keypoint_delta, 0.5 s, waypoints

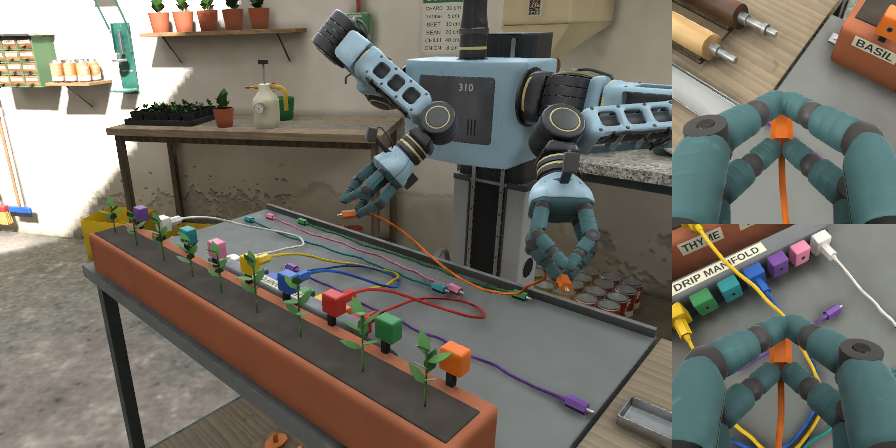R 26 312 974, -75 65 -15, -20 -1 98, 0, tips 19 -3 130, 19 5 133, -19 6 131, -19 -11 131. L 294 301 643, -17 66 -73, -97 1 23, 0, tips 19 3 130, 19 -5 132, -19 -10 131, -19 7 130. Base. Camera 478, -1 34 94, 100 3 0

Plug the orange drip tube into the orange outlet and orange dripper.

R526535442539501432524502425t500534472i500450445m500454451r500548454 L454513447434501542434501522t500466471i500549446m500547454r500455453 B501500501
